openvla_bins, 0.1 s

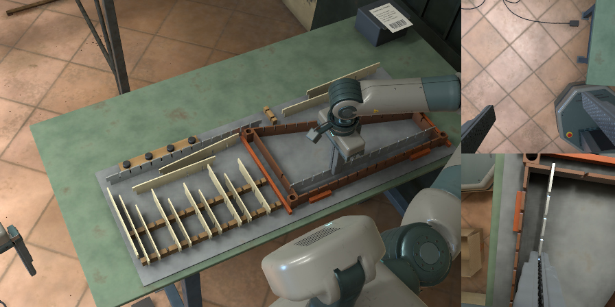R 259 35 1505, 5 58 81, -43 -72 55, 2. L -427 246 1101, 0 62 79, 79 -49 38, 128. Base. Camera 1257, 0 -62 -79

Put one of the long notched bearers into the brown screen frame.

128 129 129 129 129 128 0 128 128 128 128 128 128 255 128 128 128
